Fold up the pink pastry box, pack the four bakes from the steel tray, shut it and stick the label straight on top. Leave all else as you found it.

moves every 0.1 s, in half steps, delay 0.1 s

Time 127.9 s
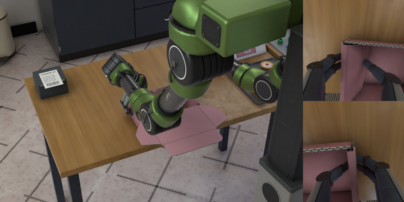C539 R534799627500600504592498540005t500489644i512510645m488511645e600736563 L485794607502600505592496538046t500532646i512469647m488469646e506731520

Li500505500m500501500
L499508498499500502500t500499500i500501500
L497512497497500505500t500489498i500508498m500508498
L495518497t500479494i500515496m500516496
L495520495497500505500t500480494i500516496m500516496
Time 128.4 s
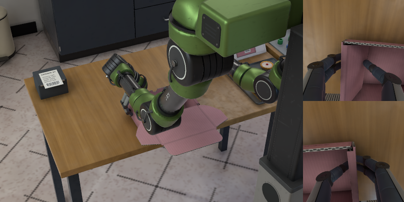C539 R534799627500600504592498540005t500489644i512510645m488511645e600736562 L485794607501600504592497538043t500530645i512470647m488470646e506731520

L496520495t500483495i500517496m500517496
L499520496t500488497i500518496m500518496
L501518498t500490498i500517496m500517496
L501520498t500493499i500512498m500512498
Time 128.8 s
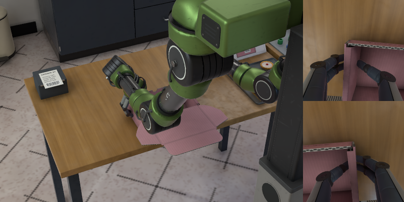C539 R534799627501600504592498540005t500489644i512511645m488511645e600736563 L483797606499600503592500538019t500515641i512479644m488479644e506730521

Rt500507498i500488495m500495498 Lt500495499i500508499m500508499
L504522499500500500500t500498500i500505499m500505500
Lt500501501i500503500m500503500
Ri500489495 Lt500504502i500502500m500502500
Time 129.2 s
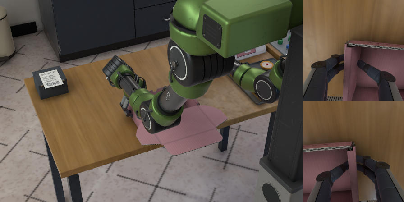C539 R534799627500600504592498540005t500489644i512511645m488511645e600735563 L483797606498600503592500538020t500516642i512479645m488479645e505730521

Lt500504502i500501500m500501500
Rt500504499i500492497m500497499 Lt500500501i500502500m500502500
R501498498500502500500t500501500i500497499m500499500 L501504496t500490497i500509498m500508498
R501494496501504498500t500499500i500501500m500501500 L499502496t500480491i500516495m500516495
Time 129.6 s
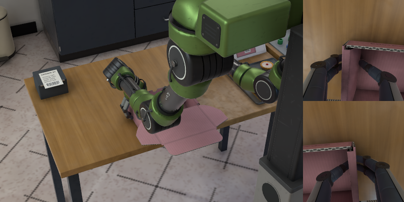C539 R534799627501600504592498540005t500489644i512511645m488511645e600736563 L483799607498600503592501538026t500521644i512477646m488477646e506730521

R501488496501506498500t500498500i500502500m500502500 L496502495t500477489i500520494m500519494
R501482496501506498500t500497500i500503500m500503500 L495502495i500520493m500520493
R501478496503506497500t500496500i500504500m500504500 L494502493m500519494
R501474496t500486500i500514500m500514500 L495500495t500481491i500518494m500518494
